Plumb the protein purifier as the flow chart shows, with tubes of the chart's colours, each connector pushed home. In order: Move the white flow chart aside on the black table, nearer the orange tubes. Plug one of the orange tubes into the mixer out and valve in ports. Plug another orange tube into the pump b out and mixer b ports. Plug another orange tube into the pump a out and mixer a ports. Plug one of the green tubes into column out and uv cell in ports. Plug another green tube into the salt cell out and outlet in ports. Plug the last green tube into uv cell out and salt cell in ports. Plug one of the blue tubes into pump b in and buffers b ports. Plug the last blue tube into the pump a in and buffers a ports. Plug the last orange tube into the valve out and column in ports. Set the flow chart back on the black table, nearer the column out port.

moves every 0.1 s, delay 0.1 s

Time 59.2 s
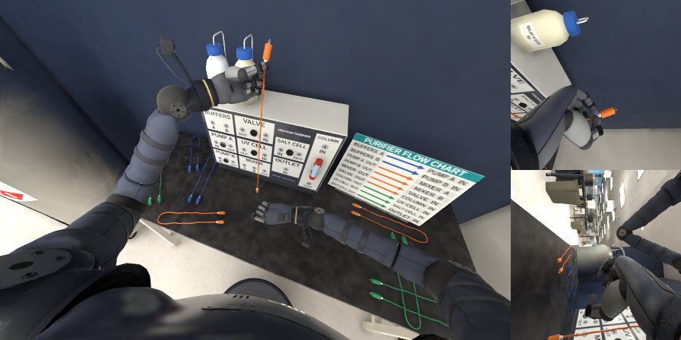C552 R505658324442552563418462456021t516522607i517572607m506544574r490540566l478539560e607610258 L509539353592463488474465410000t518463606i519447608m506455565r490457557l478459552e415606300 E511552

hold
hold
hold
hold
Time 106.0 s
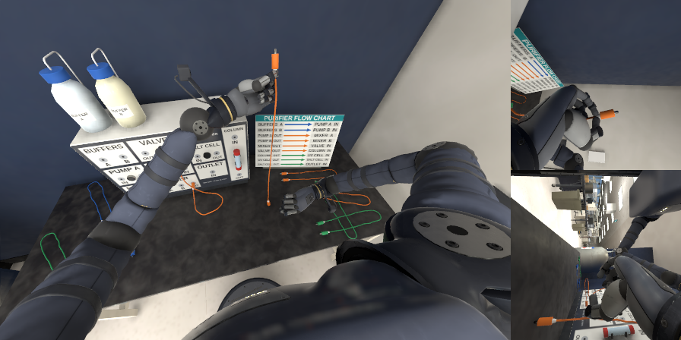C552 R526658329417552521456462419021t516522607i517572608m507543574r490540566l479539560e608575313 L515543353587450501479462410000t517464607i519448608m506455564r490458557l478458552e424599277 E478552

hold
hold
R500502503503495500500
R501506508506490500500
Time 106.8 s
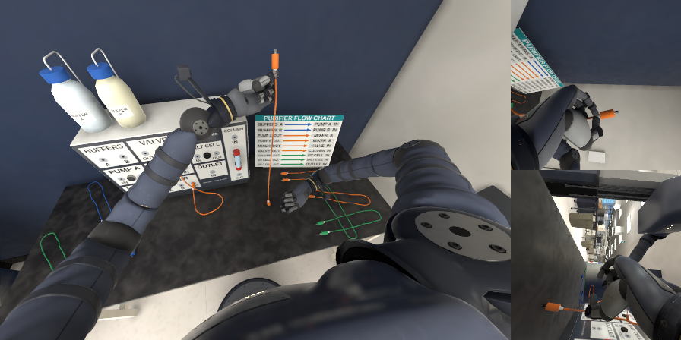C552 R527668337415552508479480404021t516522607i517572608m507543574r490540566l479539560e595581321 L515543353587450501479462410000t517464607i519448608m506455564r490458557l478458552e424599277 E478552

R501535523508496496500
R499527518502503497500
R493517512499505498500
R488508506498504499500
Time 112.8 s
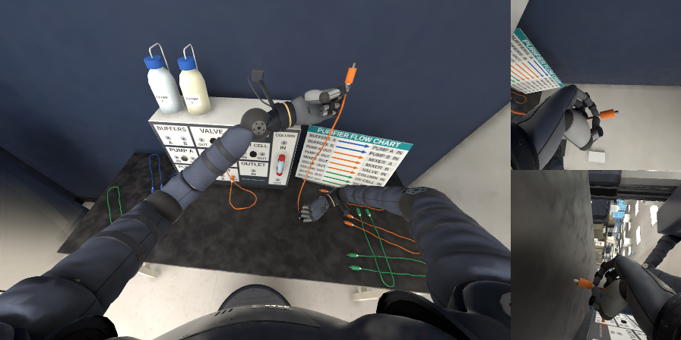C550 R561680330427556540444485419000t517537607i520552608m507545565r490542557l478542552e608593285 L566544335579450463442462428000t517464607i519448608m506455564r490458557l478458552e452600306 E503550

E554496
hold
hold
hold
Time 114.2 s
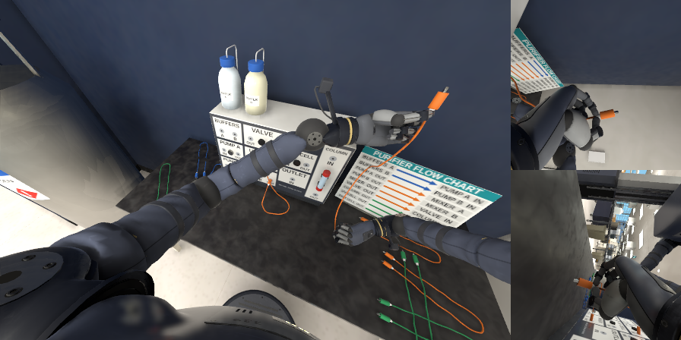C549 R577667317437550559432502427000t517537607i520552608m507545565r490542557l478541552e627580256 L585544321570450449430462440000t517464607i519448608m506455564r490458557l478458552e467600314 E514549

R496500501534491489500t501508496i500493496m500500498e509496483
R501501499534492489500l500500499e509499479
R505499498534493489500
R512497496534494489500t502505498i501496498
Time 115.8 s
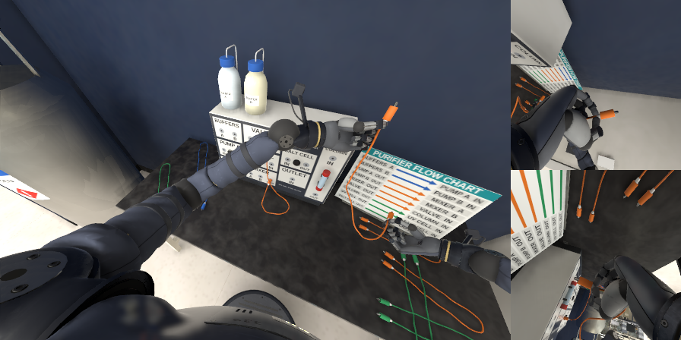C549 R606640316433487573482598501000t517537607i520552608m507545565r490542558l478542552e638570220 L567558329584462460445441440000t517464607i519448608m506456565r490458557l478459552e444603314 E514549

R441512527e495518527 L449534523492494515500i501507496e448495496
R441514525i500494497m500500499 L450535522492495514500t502492496
R442514525t501507496i500494496r500501499l501500499 L450534522491495514500t502491496i501508495
R442515525t502508496i501493496m500500498 L450535522491494513500m500500499
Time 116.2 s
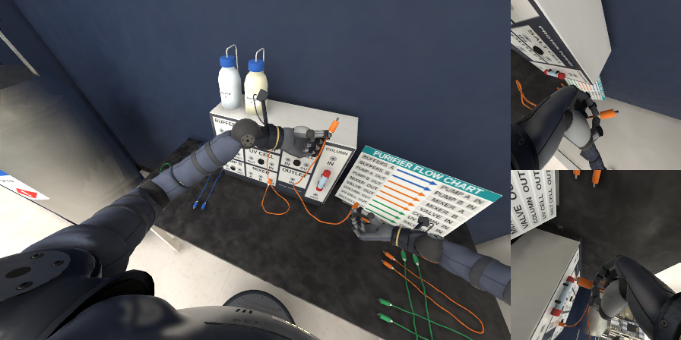C549 R581645328433487573481598501000t517537607i519551608m507545565r490542558l478541552e635579233 L545573340593478472465424445000t517464607i520448608m506455564r490457556l478459551e423601311 E514549

R442515526t502509495i502492495l500500499 L451537522491494513500
R442515526t502510495r500500499 L453538522492494512500t501493496i501507496
R442516525 L454540521492494511500t501495497i501505497r500500499
R443516525 L456542520492494511500t501496498i501504498
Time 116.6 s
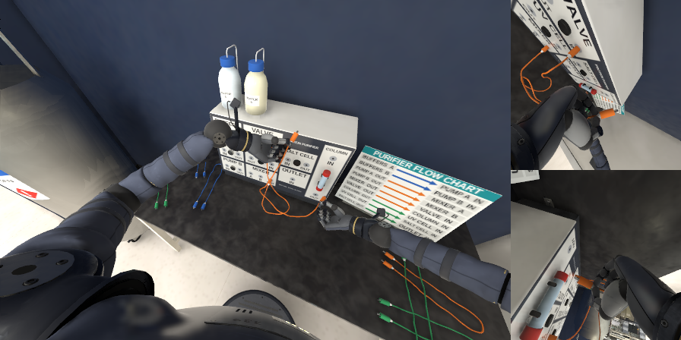C549 R556652339433486573481598501000t517537607i519551608m507545563r490543556l478541551e626591249 L524590349598493483485413454000t517463606i519448608m506455563r490457556l478459551e407598304 E514549

R444516526 L457543520492494511500m500500501r500500501l501500501
R443516527 L459546519492494510500m500500502
R443516527 L460547519492494509500r500501501
R444517527 L462549518492494509500e488496492
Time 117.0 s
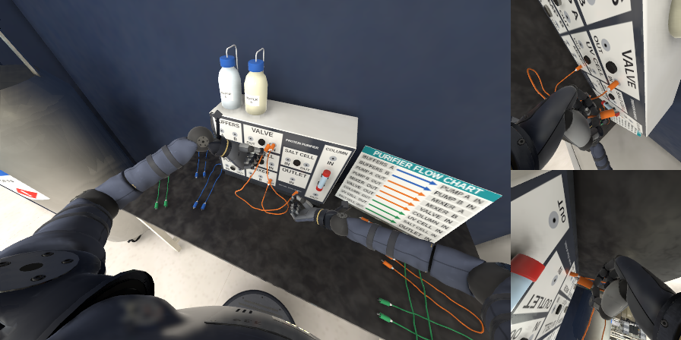C549 R531659350433486573481598501000t517537607i519551608m507545563r490543556l478541551e610600265 L506610358600506492503407464000t517464607i519448608m506455564r490457557l478459552e399597299 E514549

R445517528 L463550518492494509500
R446516529 L465551518492494508500
R450515530 L467552517492494508500r500500501
R460511528 L469553517493494508500
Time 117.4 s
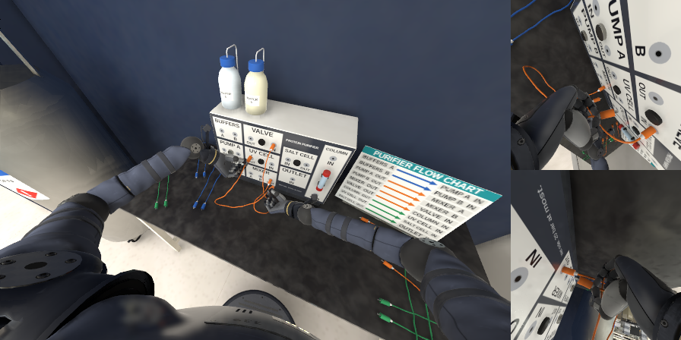C549 R508666362433486573481598501000t517537607i519551608m507545563r490543556l478541551e586607277 L490632366598517499517404477000t517464607i519448608m506455565r490458557l479459552e398598296 E514549

R472507525 L471554517493493508500t501494497i501505497
R487503521 L475556517493493508500i501506496m500500499r500499499
R497501516t502508496 L479554518492493508500t501493497l500500499
R501500509t501506497i501495497 L486546518493493507500t501492496i501507496r500499498
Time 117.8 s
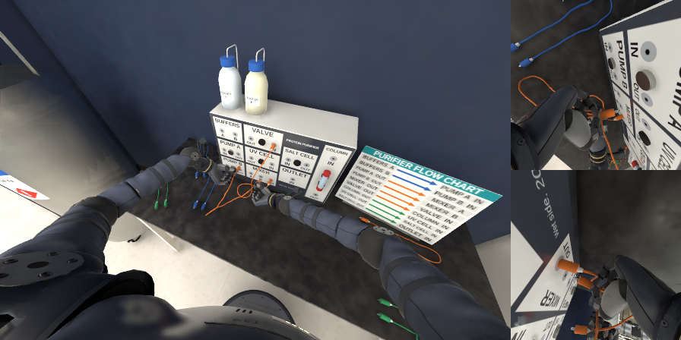C549 R498668372433487573481598501000t517537607i519551608m507545563r490543556l478541551e573608282 L478656374596528506529405489000t517464607i520448608m506455564r490457558l479459552e405602298 E514549

R501499503t501505497i501496497 L494536518494493507500t501491496i501508495m500500499
R501499500m500500501r499500501l501500501 L503522516496495505500
Rm500500502 L509509513498498503500
Rr500500501 L508502508499499501500t501493496i498507496l500499500
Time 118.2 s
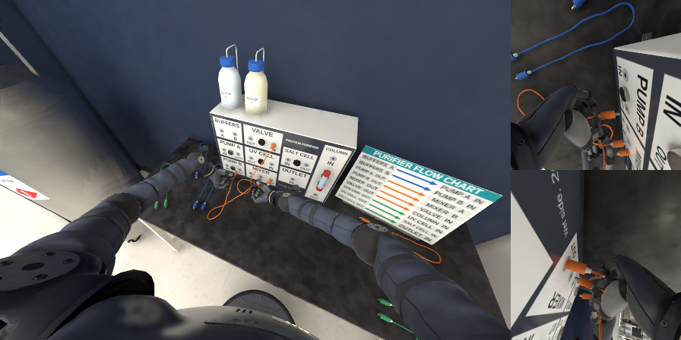C549 R498668374433487573481598501000t517537607i519552608m507545563r490543557l478541551e572607283 L476670381593536510536407500000t517463607i522449608m506455563r490457556l478459551e415605304 E514549

Lt501495497i497505497
Lt502496498i499504498
Lt502496498m500500501r500501501l501501501
Lm500500502
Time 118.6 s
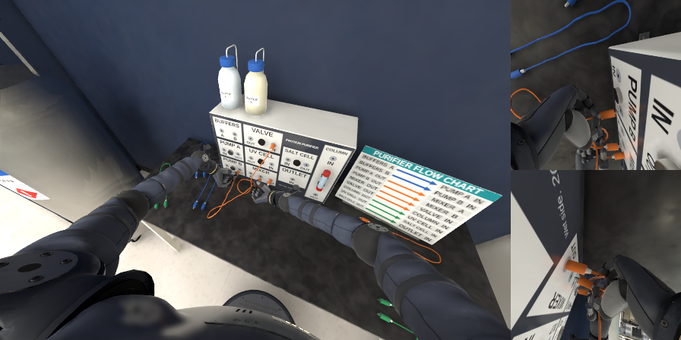C549 R498668374433487573481598501000t517537607i519552608m507545565r490543557l478541552e572607283 L478670383592537511537407500000t516464607i519448608m506455563r490457556l478458551e416604305 E514549

hold
hold
hold
L500501500
L501503501
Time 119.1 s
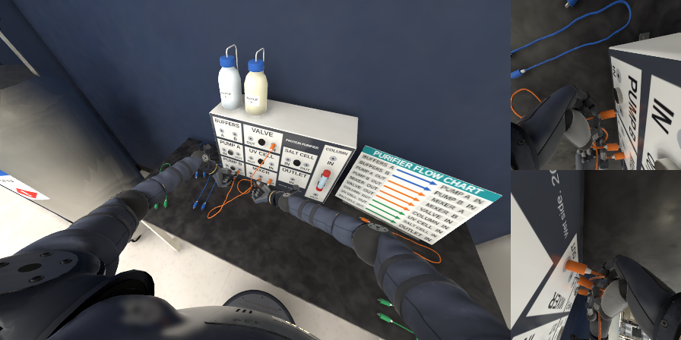C549 R498668374433487573481598501000t517537607i519552608m507545565r490543557l478541552e572607283 L478670383592537511537407500000t516464607i520448608m506455565r490458557l479459552e416604305 E514549

L502502502
L503500504
L502498504
L500497504
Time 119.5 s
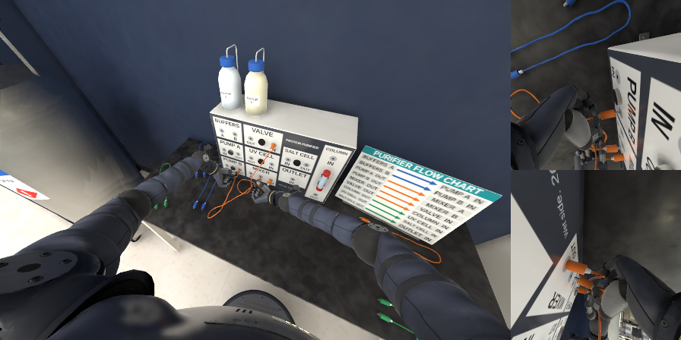C549 R498668374433487573481598501000t517537607i519552608m507545565r490543557l478541552e572607283 L478671384592537511537407500000t516464607i520448608m506455565r490458557l479459552e418605306 E514549

L500497505
L503498508t502494497i500505497
L507498513t502493497i500506496m500500499
L510496518i501507496r499499499
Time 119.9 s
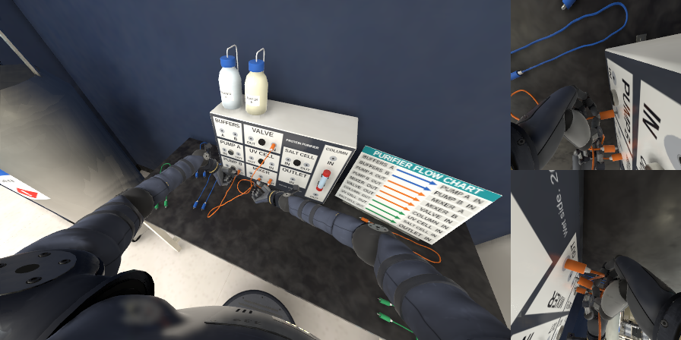C549 R498668374433487573482598501000t517537607i519552608m507545565r490543557l478541552e572607283 L479671386592537511537407501000t515464606i519448608m506455565r490458557l479459552e421604308 E514549

L510496516t503492496m500500498l500499499
R501501502500500500500 L509494513t504492496i502509496
R502502503 L508494509t504491496i502510496
L506495505
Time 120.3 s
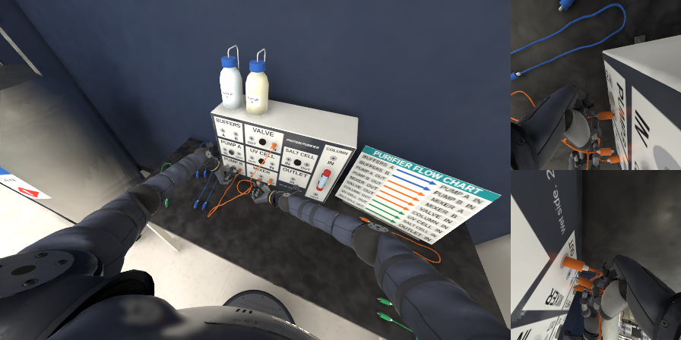C549 R498668374433487573482598501000t517537607i519552608m507545565r490543557l478541552e573607284 L479671388592538510538407501000t515463606i519446607m506455563r490457556l478458551e423604310 E514549

L504497501
L501499498
L500499498
L500499499
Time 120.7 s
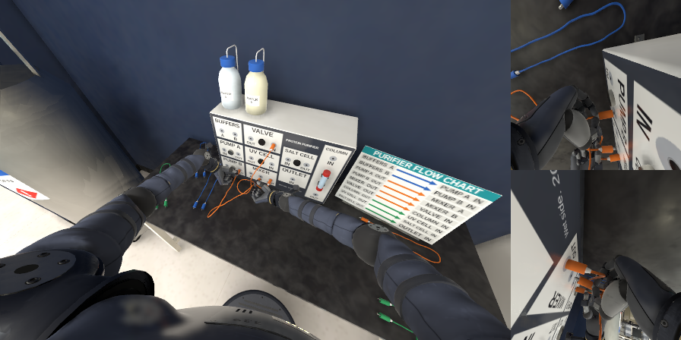C549 R498668374433487573482598501000t517537607i519552608m507545565r490543557l478541552e572607283 L478671386592537511537407500000t515463607i519448608m506455563r490457556l478458551e419604307 E514549

R499500500
L499499500
R499500500 Lt502493496i501507496m500499500r500500499
L500500500t502495497i501505497
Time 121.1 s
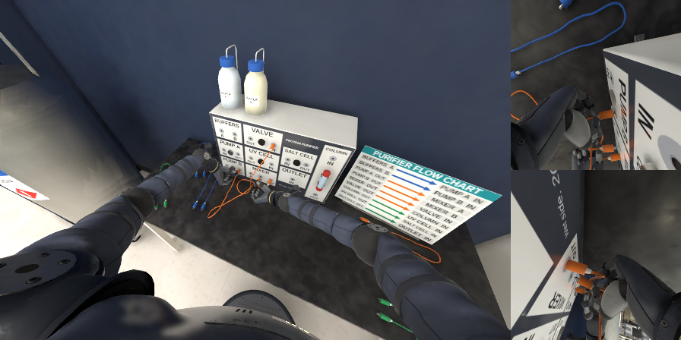C549 R498668374433487573482598501000t517537607i519552608m507545565r490543557l478541552e572607283 L478670385592537511537407500000t516463607i519448608m507455563r490457556l478458551e419604307 E514549

R501500500 L501500500m500500501r500500501l500501501
L503499504m500501502
L507497512r500501501
L510495517
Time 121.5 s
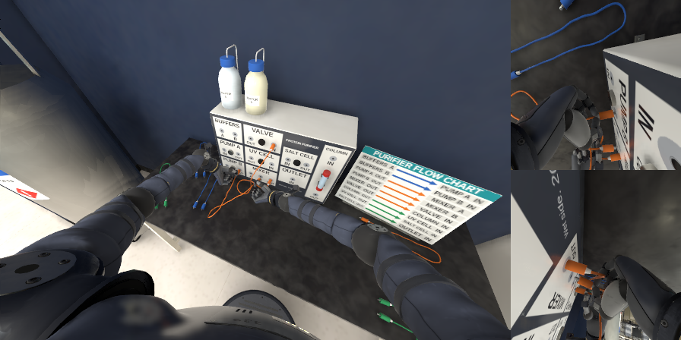C549 R498668374433487573482598501000t517537607i519552608m507545565r490543557l478541552e572607283 L479671386592537510537407501000t515464607i519448608m507456564r490457557l478459552e422604308 E514549

L511494520t503494497i501507497
L511494520t503494497i501509497m500499499r500499499
R503503504 L510496517t503493496l501499499
R503503504 L509496515t503492496i502510496
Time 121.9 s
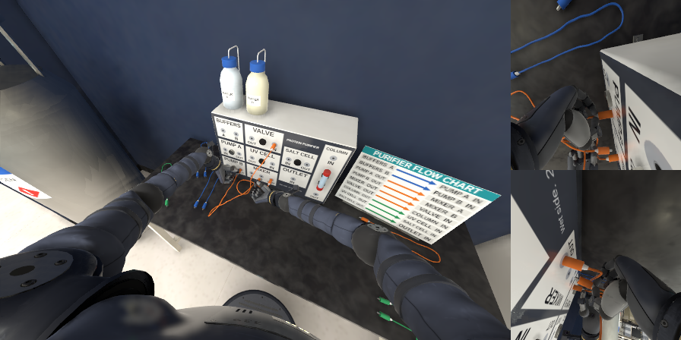C549 R498668375433486573482598502000t517537607i519552608m507545565r490543557l478541552e573607285 L480671389592538510538407502000t515463606i519446607m507455564r490457557l478459552e425603312 E514549

L508496512t503491496m500500499
L505496507e495496501
L502498501
L500500498
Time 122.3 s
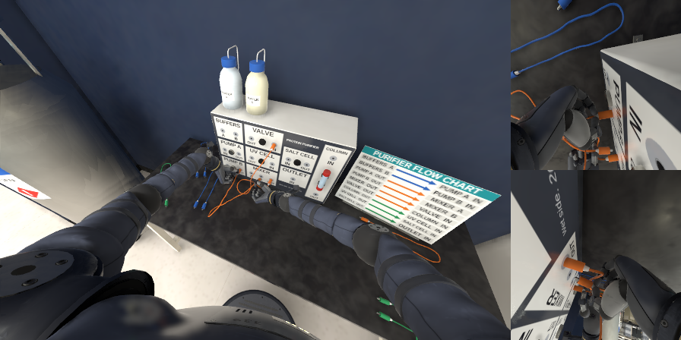C549 R498668374433487573482598501000t517537607i519552608m507545565r490543557l478541552e573607283 L480670388592537511537407501000t515463607i519447608m507455563r490457556l478458551e421603309 E514549

R499501501 L500500498
hold
L500499499
Lt502493496i501507496r500500499
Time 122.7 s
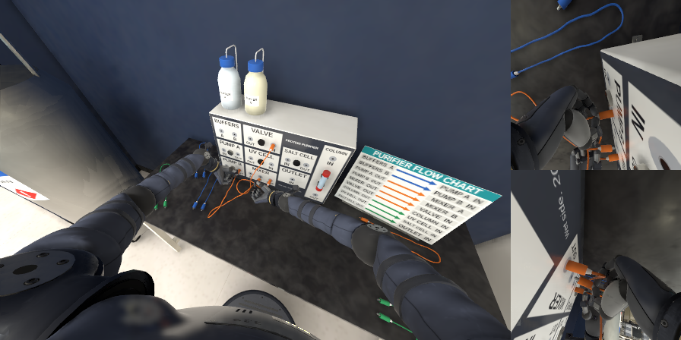C549 R498669374433487573482598501000t517537607i519552608m507545565r490543557l478541552e572607283 L479670386592537511537407500000t516463607i519448608m507455563r490457556l478458551e420603308 E514549

R500499500 Lt502494497i501507497
R499499500
R497500501 L500500499t502495497i501505497m500500501
R498500502 Lt502494496i501506496r500500501
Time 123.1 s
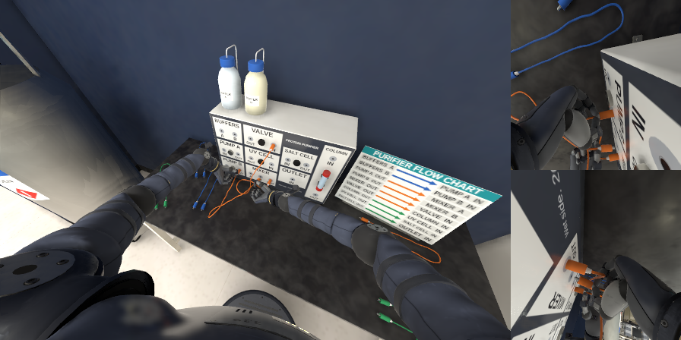C549 R497668374433487573482598501000t517537607i519552608m507545565r490543557l478541552e571607283 L479670386592537511537407500000t516464608i519448609m507455563r490457556l478458551e420603308 E514549

R500500503
R502500504 Li501506497
R502500504
R501499503 L500499499t502494497i501505497l500500501
